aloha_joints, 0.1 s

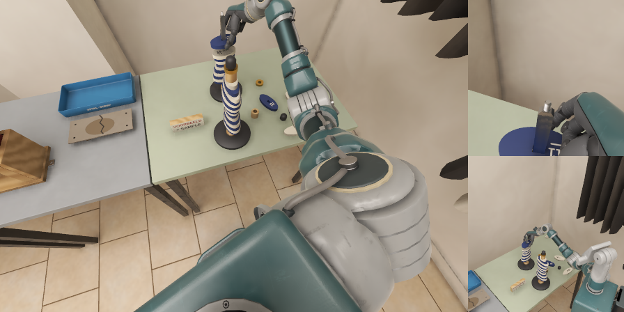R joints 44 38 0 70 50 -76 17, 677 -393 238, 16 45 -88, 95 -32 0, 36, tips 15 11 124, 15 80 126, 7 44 63, -10 42 56, -22 42 51. Torso joints 711. Base. Head -34 63. Camera 106 -41 652, 37 -25 -89, -57 -82 0
[0.763, 0.671, 0.001, 1.226, 0.874, -1.323, 0.298, 0.37, 0.015, 0.011, 0.124, 0.015, 0.080, 0.126, 0.007, 0.044, 0.063, -0.010, 0.042, 0.056, -0.022, 0.042, 0.051, 0.711, 0.000, 0.000, 0.000, -0.601, 1.101]

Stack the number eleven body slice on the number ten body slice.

[0.723, 0.661, 0.009, 1.215, 0.875, -1.279, 0.277, 0.22, 0.016, 0.031, 0.122, 0.017, 0.063, 0.123, 0.007, 0.044, 0.063, -0.011, 0.043, 0.056, -0.021, 0.041, 0.051, 0.711, 0.000, 0.000, 0.000, -0.601, 1.100]
